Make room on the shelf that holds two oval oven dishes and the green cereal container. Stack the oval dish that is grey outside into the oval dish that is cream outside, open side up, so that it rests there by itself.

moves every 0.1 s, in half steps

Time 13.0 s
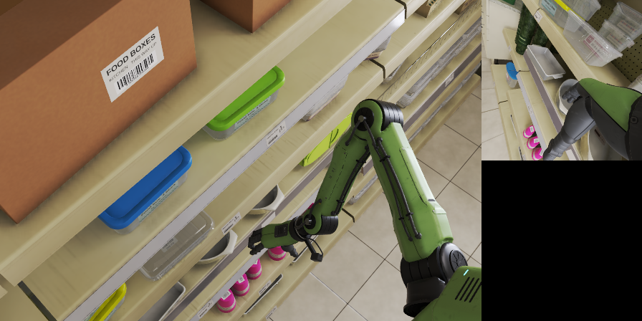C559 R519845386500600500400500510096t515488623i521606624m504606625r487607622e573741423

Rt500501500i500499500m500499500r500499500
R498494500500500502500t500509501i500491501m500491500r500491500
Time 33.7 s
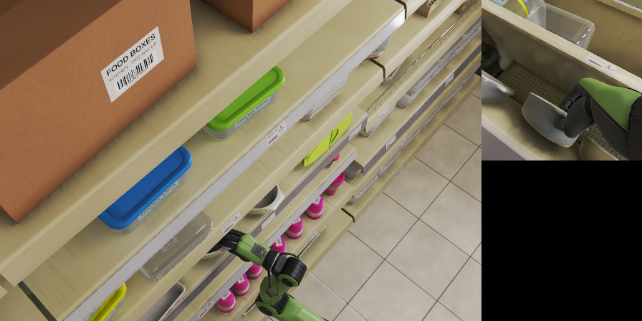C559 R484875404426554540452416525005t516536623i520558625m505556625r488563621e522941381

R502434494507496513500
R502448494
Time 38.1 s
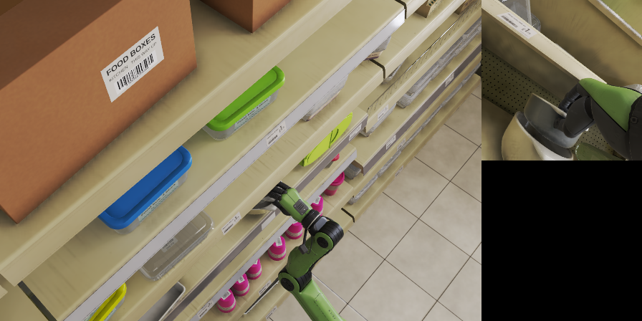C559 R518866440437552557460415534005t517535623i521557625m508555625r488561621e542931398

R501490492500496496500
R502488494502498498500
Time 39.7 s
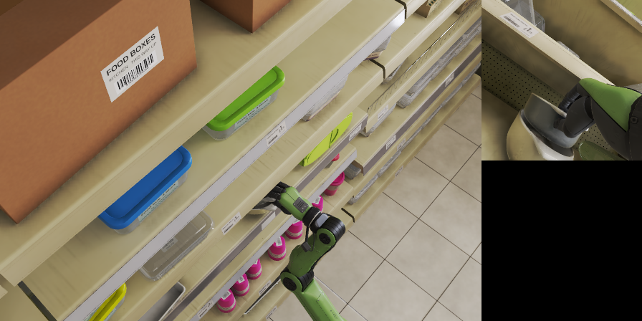C559 R518867440438557554455418535005t517536623i521557625m508555625r488561621e543928397

R500518496e496524500
R500512496e498518500
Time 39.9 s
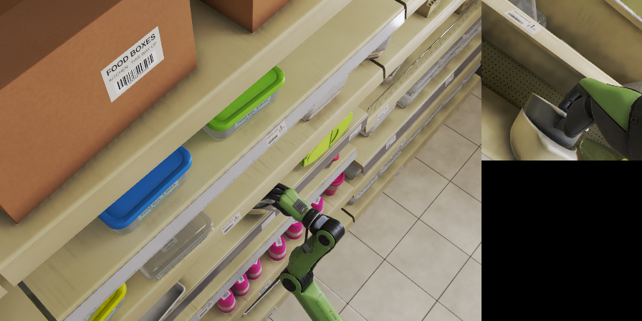C559 R518870440438557554455418535005t517535623i521557625m508555625r488561621e543931397

Re498502500
hold
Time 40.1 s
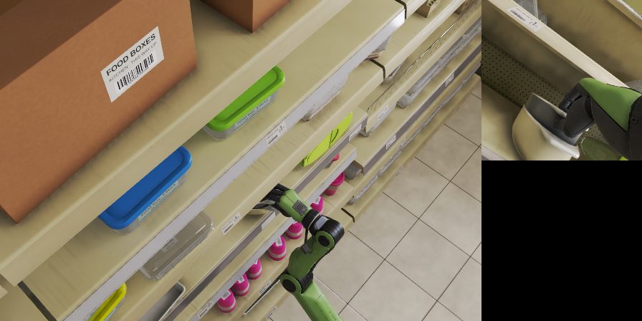C559 R518871441437557554455418535005t517536623i521557625m508555625r488561621e543933397

hold
hold
R500490494t501522491i500491496m497493495r500506500
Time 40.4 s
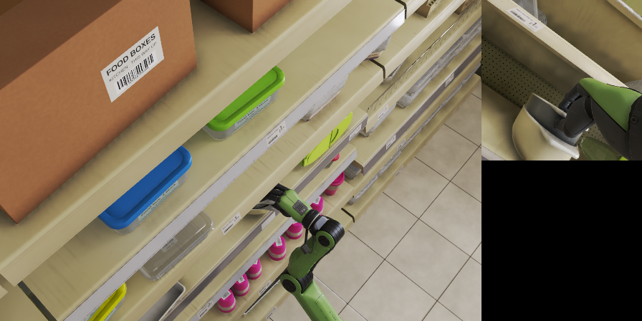C559 R518871440437557554455418535005t517536623i521557625m508555625r488561621e543932397

Rt500501500i499508500m502509499r501511500
Rt500499500i499509500r502514502
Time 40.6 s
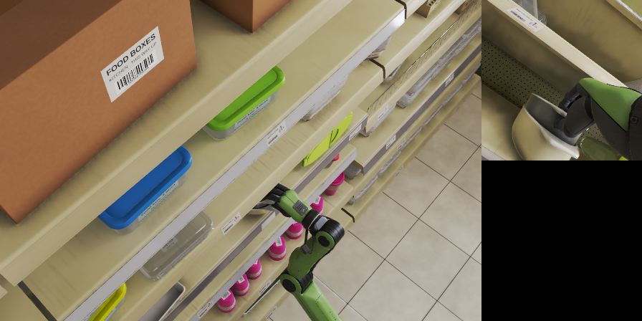C559 R519871440437556554456417535008t517537623i521561625m506558625r488566621e543933397

R500492494504498504500t500499500i497509499m505509498r503516501
R498496496i496508498m505508497r501515500
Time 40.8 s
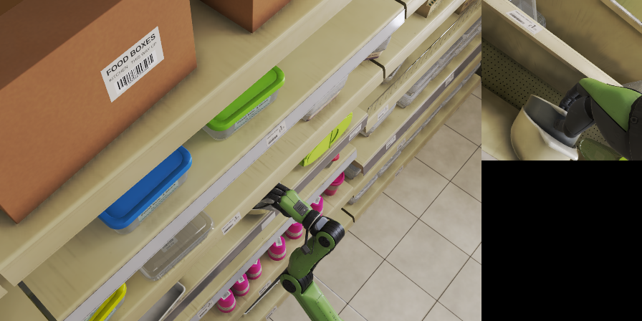C559 R519870440436555554457416534015t517535623i521567625m509564624r490575622e543933397

R498500500498498498500i497512500m504509498r499513499
R498500498496500496500i499516501m506512501r498511499
